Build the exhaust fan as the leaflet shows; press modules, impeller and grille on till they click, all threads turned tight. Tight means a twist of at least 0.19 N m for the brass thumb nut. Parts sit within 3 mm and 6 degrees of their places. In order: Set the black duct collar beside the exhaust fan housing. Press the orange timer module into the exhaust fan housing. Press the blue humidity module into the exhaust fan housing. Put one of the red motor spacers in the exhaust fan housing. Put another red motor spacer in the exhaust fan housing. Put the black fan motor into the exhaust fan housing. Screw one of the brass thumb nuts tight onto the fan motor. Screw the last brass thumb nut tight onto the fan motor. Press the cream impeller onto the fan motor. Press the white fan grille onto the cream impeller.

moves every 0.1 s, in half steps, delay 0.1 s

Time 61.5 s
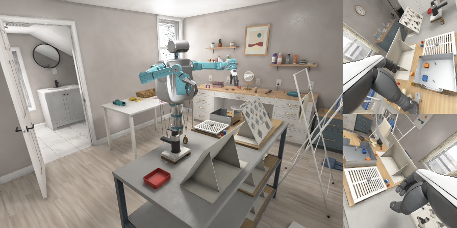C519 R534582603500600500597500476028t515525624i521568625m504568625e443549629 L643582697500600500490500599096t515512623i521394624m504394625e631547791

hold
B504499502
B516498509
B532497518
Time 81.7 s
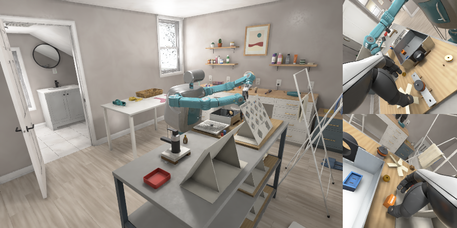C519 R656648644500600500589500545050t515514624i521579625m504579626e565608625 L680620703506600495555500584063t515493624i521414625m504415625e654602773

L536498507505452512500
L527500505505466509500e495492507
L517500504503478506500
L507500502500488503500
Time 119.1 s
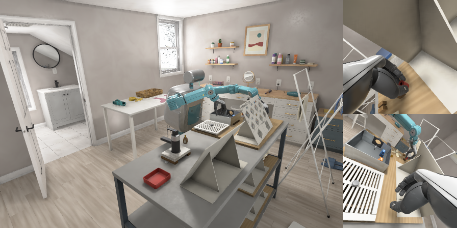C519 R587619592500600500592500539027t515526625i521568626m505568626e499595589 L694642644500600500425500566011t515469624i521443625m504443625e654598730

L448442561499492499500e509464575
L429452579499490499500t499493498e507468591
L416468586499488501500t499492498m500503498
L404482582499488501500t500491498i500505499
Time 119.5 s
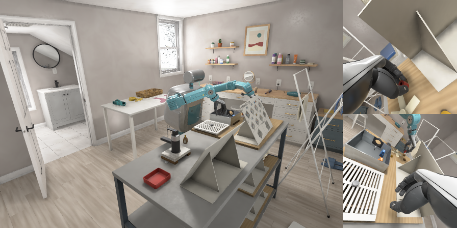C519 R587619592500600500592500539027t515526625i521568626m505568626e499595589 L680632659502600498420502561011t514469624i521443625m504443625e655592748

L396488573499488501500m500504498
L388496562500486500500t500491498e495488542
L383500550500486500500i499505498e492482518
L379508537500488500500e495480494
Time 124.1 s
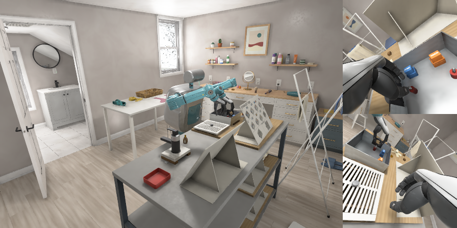C519 R586619592500600500592500539027t515526625i521568626m505568626e499594589 L629639678501600496411503545021t515472624i521436625m504435625e654586747

L500488500
hold
hold
hold
L514492503500502500500t500505500i500494500m500495500
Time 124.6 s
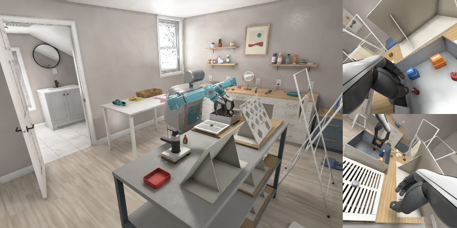C519 R587619592500600500592500539027t515526625i521568626m505568626e499594589 L629638678501600496411503545021t515471624i521436625m504435625e654586747

L532484511500504500500t500511500i500489500m500489500
L563484521501510501500t500516500i500484500m500484500
L591490531503514500500t500518500i500482500m500482500
L609498539503518500500t500516500i500484500m500484500
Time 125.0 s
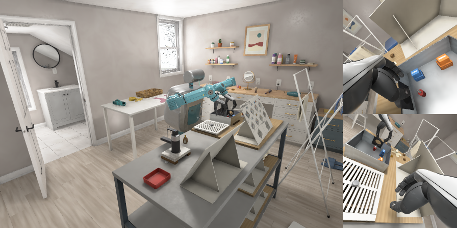C519 R586619592500600500592500539027t515526625i521568626m505568626e499594589 L638635681500600497413502549045t515483624i521423626m504423625e654590761

L613504540501520499500t500511500
L610510540501518499500
L603516538503518497500
L588524531503514497500
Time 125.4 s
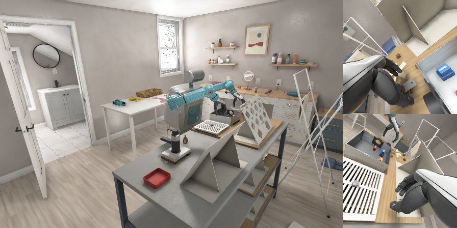C519 R587619592500600500592500539027t515526625i521568626m505568626e499595589 L661636689500600498420501560071t515496624i521410626m504410625e651598779

L567530523501512499500
L540528514
L518524508
L504516502
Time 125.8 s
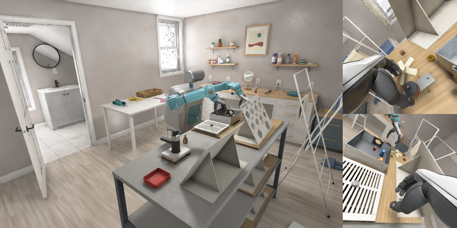C519 R587619592500600500592500539027t515526625i521568626m505568626e499594589 L674642693500600499425500566072t515497624i521410626m504410625e650602783

hold
L500500500
hold
hold
L500514500500502500500t500495500i500505500m500505500
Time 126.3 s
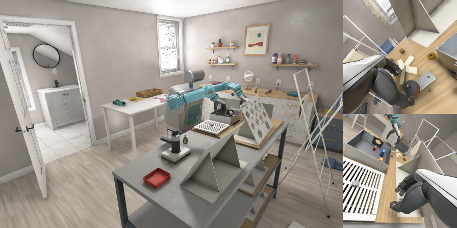C519 R587619592500600500592500539027t515526625i521568626m505568626e499594589 L674643693500600499425501566072t515497624i521410626m504410625e650602783

L500528500e500500500
L500542500501502501500t500495500m500505500
L501542499t500495500i500505500m500505500
L500536500t500496500i500505500m500505500
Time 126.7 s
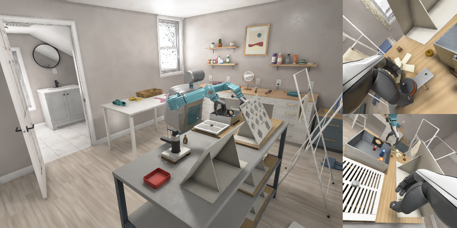C519 R587619592500600500592500539027t515526625i521568626m505568626e499595589 L674651693500600500426500567061t515491624i521415626m504415625e650603783

L500524500t500496500i500505500m500505500
L500512500t500496500i500505500m500505500
L500506500t500496500i500505500m500505500
Lt500496500i500505500m500505500
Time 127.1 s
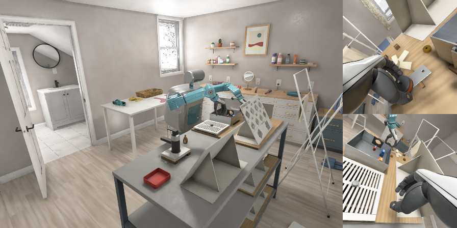C519 R587619592500600500592500539027t515526625i521568626m505568626e499595589 L674654693500600500426500567050t515487624i521422626m504421626e650604783

Lt500496500i500505500m500505500
Lt500496500i500505500m500505500
Lt500496500i500502500m500505500
Lt500496500i499500500m500500499
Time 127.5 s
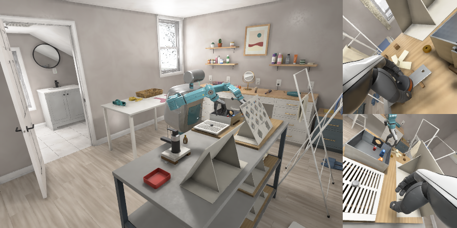C519 R587619592500600500592500539027t515526625i521568626m505568626e499595589 L674654693500600500426500567042t515482625i521426626m504426625e650604783

Lt500495499i500504499m500502499
Lt501485497i499511498m500505498
Lt502476495i500517496m500510498
Lt502475494i499518496
L500498500t501477495i499516496m500509498
L500492500t501482496i499513497m500507498
L500484500
L500468500t501480496m501508498
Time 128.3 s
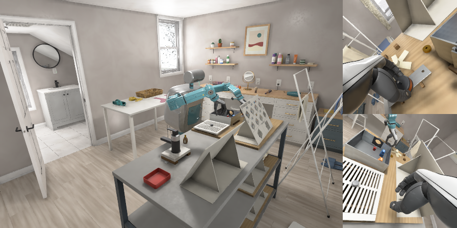C519 R587619592500600500592500539027t515526625i521568626m505568626e499595589 L674653693500600500426500567039t515481624i521428625m503427625e650604783

L500458500t501477495i500515497
L500454500t502475494i500517496m501509497
L499458499t502474493m500510497
L499474499i499517495
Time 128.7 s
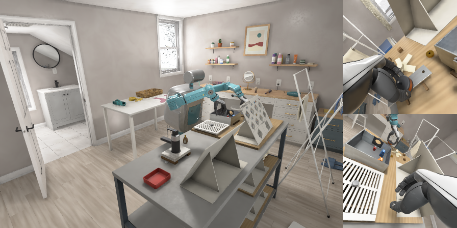C519 R587619592500600500592500539027t515526625i521568626m505568626e499595589 L674645693500600500426500567039t515481624i522428625m504427625e650602783

L500490500
hold
hold
L494480497
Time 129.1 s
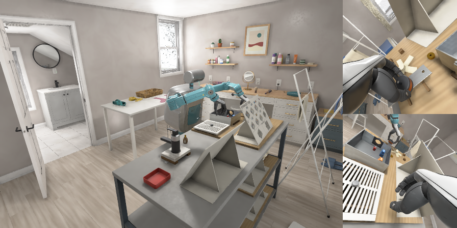C519 R587619592500600500592500539027t515526625i521568626m505568626e499595589 L674644693500600500426500567038t515481624i521428625m504428625e650602783

L485460492
L456444478
Re500500500 L425444463e510462461
L403456451e512454442
